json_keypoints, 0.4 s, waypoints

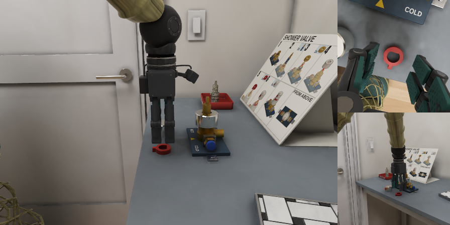R 622 -410 57, 0 0 -100, -39 -92 0, 56. Base. Camera 429 -877 278, 38 86 -33, 91 -41 -1
{"arm": {"points": [621.7, -410.6, 176.8, 636.6, -375.5, 56.9, 607.1, -445.3, 56.7]}, "base": [0.0, 0.0, 0.000]}

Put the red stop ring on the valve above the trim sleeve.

{"arm": {"points": [622.5, -410.7, 139.5, 637.5, -375.6, 19.6, 607.9, -445.3, 19.4]}}
